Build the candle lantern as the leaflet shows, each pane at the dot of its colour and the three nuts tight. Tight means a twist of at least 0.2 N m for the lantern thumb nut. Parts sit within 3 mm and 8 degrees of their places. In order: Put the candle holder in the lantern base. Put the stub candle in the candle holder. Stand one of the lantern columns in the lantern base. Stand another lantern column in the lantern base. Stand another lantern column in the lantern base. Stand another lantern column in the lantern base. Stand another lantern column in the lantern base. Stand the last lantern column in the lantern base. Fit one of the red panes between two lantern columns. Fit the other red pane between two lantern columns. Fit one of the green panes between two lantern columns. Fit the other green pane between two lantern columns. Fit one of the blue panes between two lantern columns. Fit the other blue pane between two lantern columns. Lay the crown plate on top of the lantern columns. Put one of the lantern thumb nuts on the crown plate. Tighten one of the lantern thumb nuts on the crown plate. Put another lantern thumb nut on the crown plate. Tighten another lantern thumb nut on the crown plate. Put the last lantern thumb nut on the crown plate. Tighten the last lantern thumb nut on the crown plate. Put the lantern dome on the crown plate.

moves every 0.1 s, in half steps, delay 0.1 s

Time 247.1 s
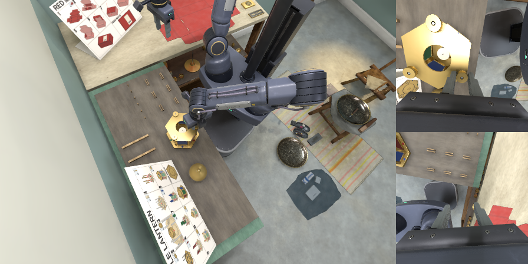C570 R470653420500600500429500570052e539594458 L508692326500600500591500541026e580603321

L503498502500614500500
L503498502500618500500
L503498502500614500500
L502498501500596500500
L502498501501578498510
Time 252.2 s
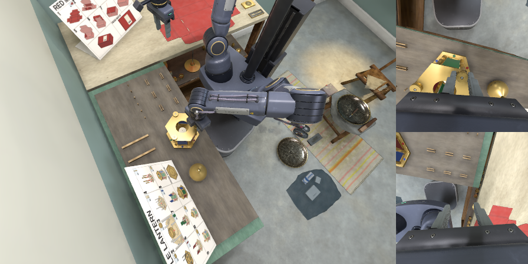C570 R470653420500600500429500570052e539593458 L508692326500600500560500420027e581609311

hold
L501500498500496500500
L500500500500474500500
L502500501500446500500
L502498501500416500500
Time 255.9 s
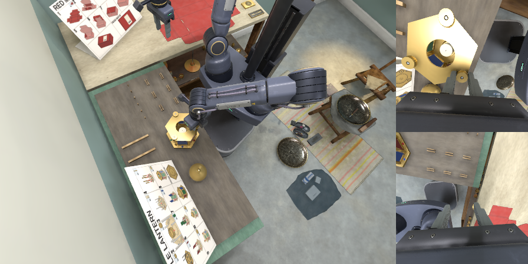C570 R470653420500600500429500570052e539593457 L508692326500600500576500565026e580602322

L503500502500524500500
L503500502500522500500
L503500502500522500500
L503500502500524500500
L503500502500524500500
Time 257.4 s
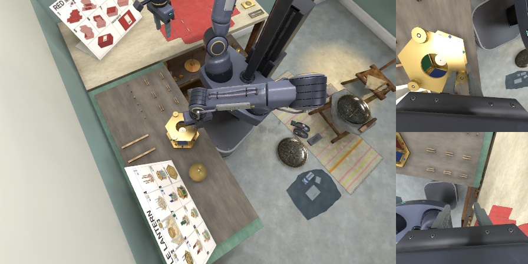C570 R470653420500600500429500570052e539593458 L508692326500600500597500523025e580604319

L503500502500522500500
L503500502500524500500
L503500502500524500500
L503500502500524500500
L503500502500518500500
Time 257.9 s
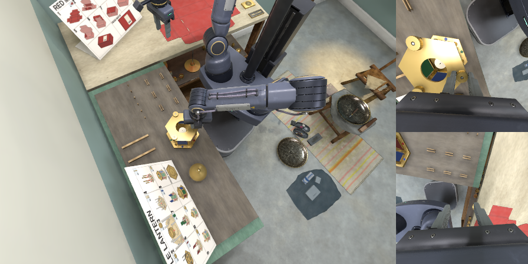C570 R470653420500600500429500570052e539593458 L508692326500600500600500504025e581605318

L503500502500514500500
L503498502500510500500
L503498502500508500500
L502498501500500500500
hold
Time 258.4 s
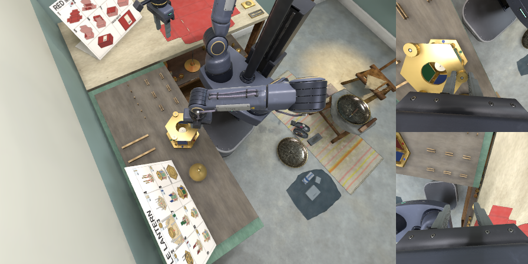C570 R470653420500600500429500570052e539593458 L508692326500600500600500493025e581605317

hold
hold
hold
L502498501500508500500
L502498501500518500500
L502498501500524500500
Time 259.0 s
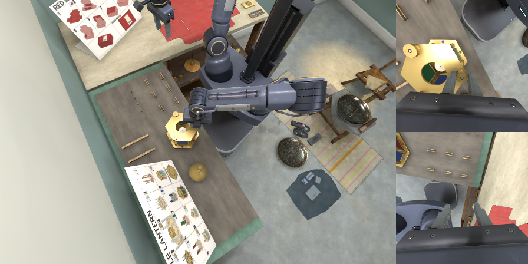C570 R470653420500600500429500570052e539593458 L508692326500600500600500491025e581605317

L502498501500524500500
L502498501500516500500
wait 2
L503498499500502500510
L503498499500502500509
hold
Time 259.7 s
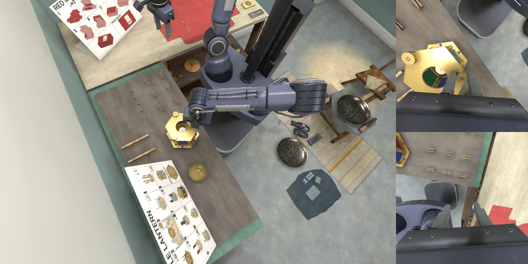C570 R470653420500600500429500570052e539593458 L508692326500600500598500478025e581606316

hold
hold
hold
L502496501
L502478501
L502462494499498502508
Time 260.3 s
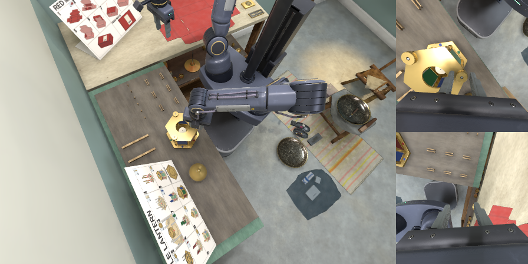C570 R470653420500600500429500570052e539593458 L508692326500600500597500477034e581606316

L505470460499488502500
L508490426500476500500
L510508398501470498500
L511518390500468500500
L510524384500466500500
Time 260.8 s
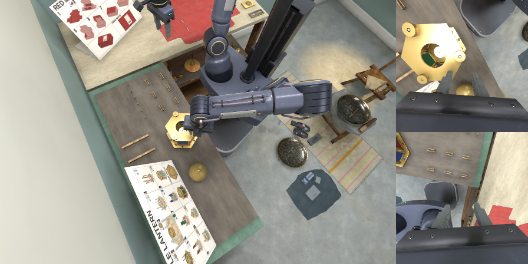C570 R470653420500600500429500570052e539593457 L509688313500600500600500491042e584606315

L510524387500464500500
L510520394500468500500
L510518401499470502500
L507514428499478502500
L506510451499484502500
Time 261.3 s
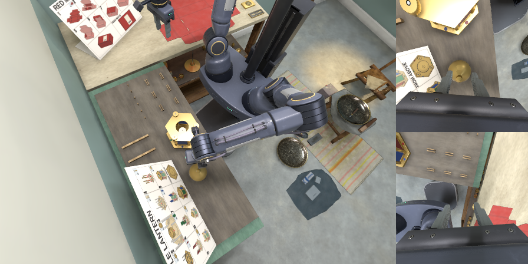C570 R470653420500600500429500570052e539593458 L512694284500600500598500520042e583612307

L502504475
L501500491
hold
hold
hold
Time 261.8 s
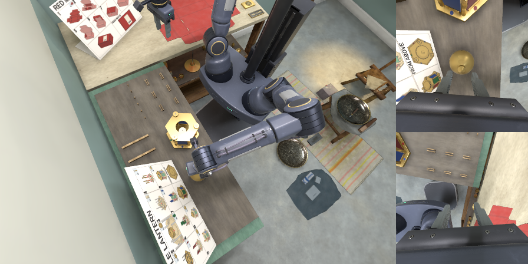C570 R470653420500600500429500570052e539593458 L512695277499600500596500527042e582614305

hold
L501498503
hold
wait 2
L502518501
L500538500
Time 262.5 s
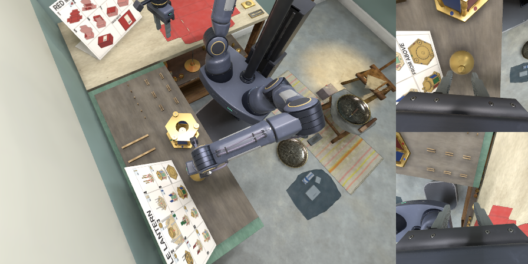C570 R470653420500600500429500570052e539593458 L512695278499600500596501527042e582614305

L500550500501500498500
L499546502501500498460
L501528503500500500460
L502512501499502502460
hold
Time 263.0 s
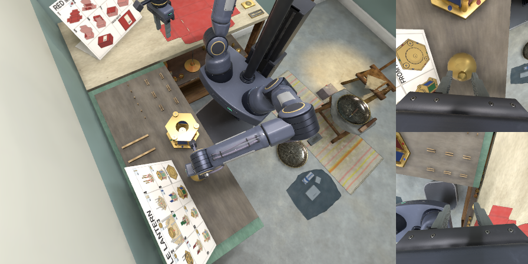C570 R470653420500600500429500570052e539593458 L512705278500600501596500527042e580617303

L502498501500500500470
hold
hold
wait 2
L501482503
L501462506
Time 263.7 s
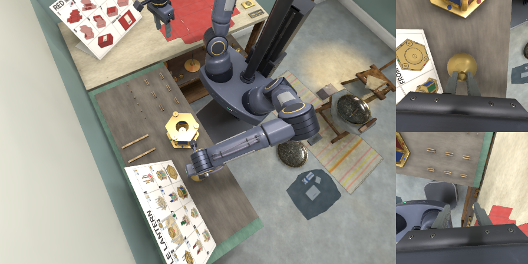C570 R470653420500600500429500570052e539593458 L512706278500600500596500527019e580617303

L495436518
L487418534
L480414552
L476418561
L475424567
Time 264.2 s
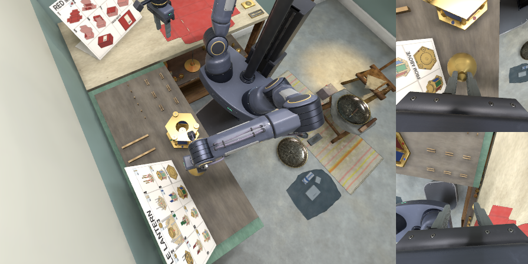C570 R470653420500600500429500570052e539593458 L509690284500600500596500527019e581612308

L473424569
L473436576
L469450583
L465462592
L463472595
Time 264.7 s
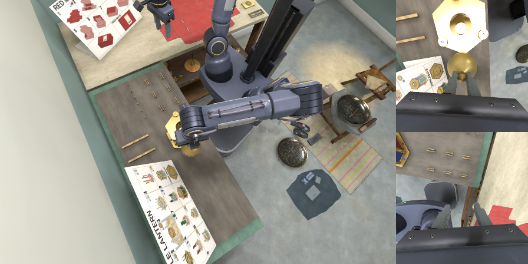C570 R470653420500600500429500570052e539593458 L502673302500600500596500527019e578607316

L464488594
L468500587502502501500
L477516564
L488522536
L497518512
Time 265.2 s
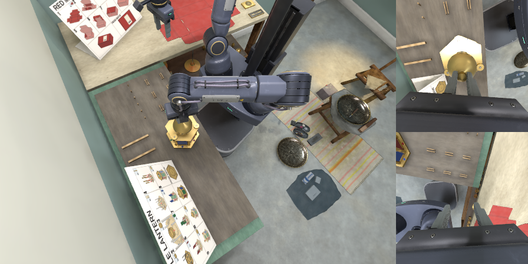C570 R470653421500600500429500570052e539593458 L493671324500600501597500526019e571606322

hold
hold
hold
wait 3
L504498501
hold
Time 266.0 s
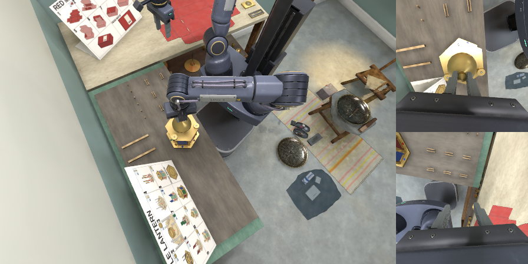C570 R470653420500600500429500570052e539593458 L492674326500600501597500526019e570606322

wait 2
L503500499
L503504499
L503508499
L503508499
L503506499
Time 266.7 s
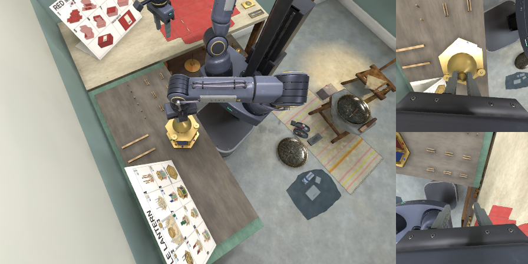C570 R470653420500600500429500570052e539593458 L492675326500600501597500526019e570606322

L502506501
L502506501
L502506501
L503506499500500500515
hold
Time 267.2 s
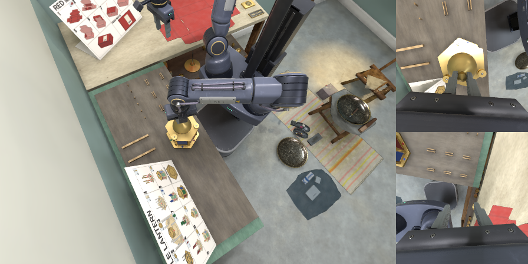C570 R470653420500600500429500570052e539593458 L492677325500600501597500526019e570607321

L502500501
hold
hold
hold
L504500501
hold
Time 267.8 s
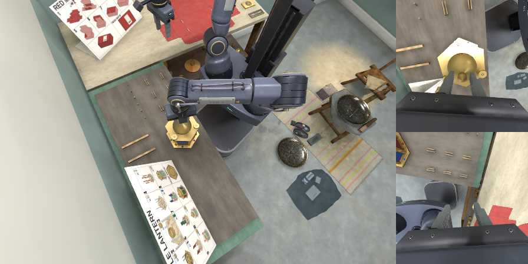C570 R470653420500600500429500570052e539593458 L492678325500600501597500526034e569607321

hold
L502498501
hold
L502492501
L506476499
L519462496500500500540
L545456489500500500540
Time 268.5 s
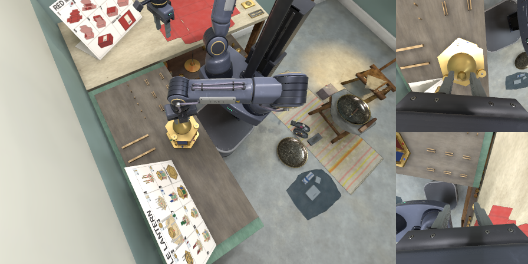C570 R470653420500600500429500570052e539593458 L492676325500600501597500526034e570607322

L574458482500500500540
L595466477500500500540
L601476474500500500540
L604480473500500500536
L600482475
